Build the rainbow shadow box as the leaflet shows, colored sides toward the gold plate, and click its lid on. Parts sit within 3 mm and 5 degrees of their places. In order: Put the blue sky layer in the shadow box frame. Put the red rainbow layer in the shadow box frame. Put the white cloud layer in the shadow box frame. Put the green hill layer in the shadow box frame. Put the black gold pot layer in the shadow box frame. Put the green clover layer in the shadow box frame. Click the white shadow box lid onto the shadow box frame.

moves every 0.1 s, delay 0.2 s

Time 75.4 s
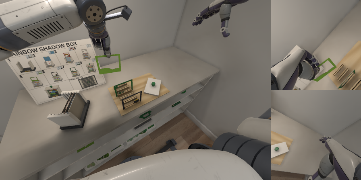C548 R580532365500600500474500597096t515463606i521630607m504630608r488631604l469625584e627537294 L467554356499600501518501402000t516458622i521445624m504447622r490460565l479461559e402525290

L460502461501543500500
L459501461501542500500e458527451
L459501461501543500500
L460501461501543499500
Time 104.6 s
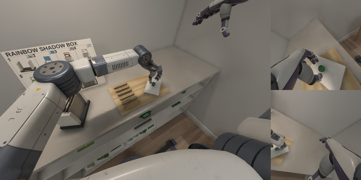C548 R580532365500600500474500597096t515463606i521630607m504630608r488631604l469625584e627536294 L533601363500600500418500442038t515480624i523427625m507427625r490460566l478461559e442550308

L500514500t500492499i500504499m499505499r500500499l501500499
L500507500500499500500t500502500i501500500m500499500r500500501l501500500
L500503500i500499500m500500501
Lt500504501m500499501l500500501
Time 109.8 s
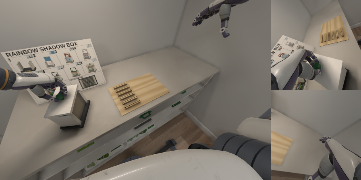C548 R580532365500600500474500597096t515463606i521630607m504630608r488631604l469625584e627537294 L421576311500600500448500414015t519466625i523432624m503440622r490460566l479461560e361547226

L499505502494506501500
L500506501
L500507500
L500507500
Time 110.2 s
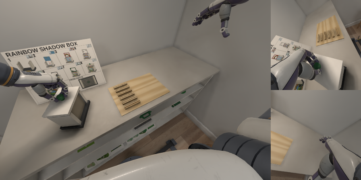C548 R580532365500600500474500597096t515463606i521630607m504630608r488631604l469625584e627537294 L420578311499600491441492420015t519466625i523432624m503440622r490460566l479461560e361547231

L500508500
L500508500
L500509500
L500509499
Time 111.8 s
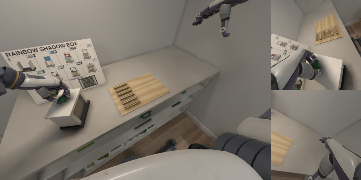C548 R580532365500600500474500597096t515463606i521630607m504630608r488631604l469625584e628537293 L420581311498600491441492420014t519466625i523432624m503442621r490460566l479461560e362548230

hold
hold
hold
L501497500t500484495i499510498m501505498
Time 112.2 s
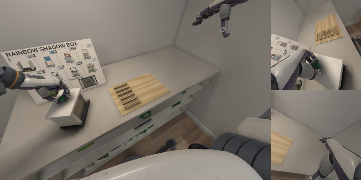C548 R580532365500600500474500597096t515463606i521630607m504630608r488631604l469625584e628537293 L420581311498600491441492420014t519466625i523432624m503442621r490460566l479461560e362548230

L501498499t500497500i500502500m500501500
Lt500502500i500499500m500498500
L501496499t500504500i499497500m499496500
L501487498t500512499i499493500m500491501
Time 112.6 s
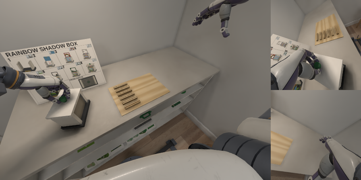C548 R580532365500600500474500597096t515463606i521630607m504630608r488631604l469625584e628537293 L420581312498600492441492419016t518466626i524430625m503441622r490460566l479461560e362548230

L500475499t498521498i500482500m501480502
L500461499t498517499i501486500m502476502e502486507
L500454500t498510499i501495500m503487502
L500456500t498502500i500505500m503499501
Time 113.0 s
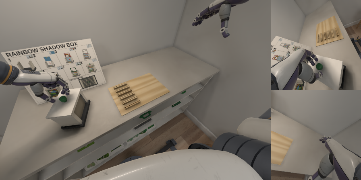C548 R580532365500600500474500597096t515463606i521630607m504630608r488631604l469625584e627537294 L420575312499600492441493419044t517481625i523418625m503426623r490460566l479461560e361547231

L500464500i500507500m502505501
L500479500
hold
hold
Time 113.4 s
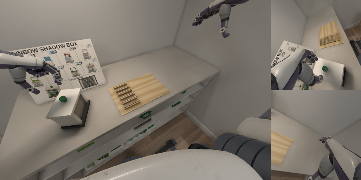C548 R580532365500600500474500597096t515463606i521630607m504630608r488631604l469625584e627537294 L420558312499600492441493419051t515486624i524420625m506420625r490460566l479461560e363541236

hold
hold
hold
hold
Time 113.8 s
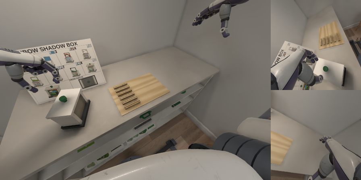C548 R580532365500600500474500597096t515463606i521630607m504630608r488631604l469625584e627537294 L420558312499600492441492419050t515486624i524421625m506421625r490460566l479461560e363541236

hold
hold
hold
hold
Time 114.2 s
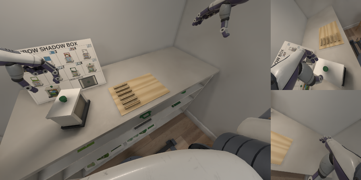C548 R580532365500600500474500597096t515463606i521630607m504630608r488631604l469625584e627537294 L420558312499600491441492420050t515486624i524421625m506421625r490460566l479461560e363541236

done
